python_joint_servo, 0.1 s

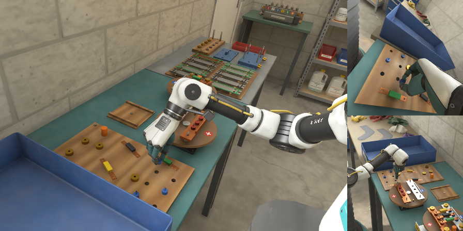R joints 6 45 108 76 -85 -50, 404 -318 44, 0 0 -100, 39 92 0, 3, tips 15 34 124, 16 60 125, 7 44 65, -9 41 57, -21 40 52. Torso joints 396. Base. Camera 252 235 598, 19 -81 -56, -95 -30 12
arm.servo_j([0.104, 0.779, 1.892, 1.334, -1.482, -0.880])
arm.gripper.move(0.003)
arm.move_thumb(0.015, 0.034, 0.124)
arm.move_index(0.016, 0.060, 0.125)
arm.move_middle(0.007, 0.044, 0.065)
arm.move_ring(-0.009, 0.041, 0.057)
arm.move_little(-0.021, 0.040, 0.052)
torso.move(0.396)
base.move(0.000, 0.000, 0.000)

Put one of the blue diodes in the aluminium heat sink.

arm.servo_j([0.124, 0.945, 1.829, 1.505, -1.441, -0.923])
arm.gripper.move(0.000)
arm.move_thumb(0.017, 0.052, 0.117)
arm.move_index(0.019, 0.043, 0.118)
arm.move_middle(0.007, 0.044, 0.064)
arm.move_ring(-0.010, 0.042, 0.056)
arm.move_little(-0.021, 0.041, 0.052)
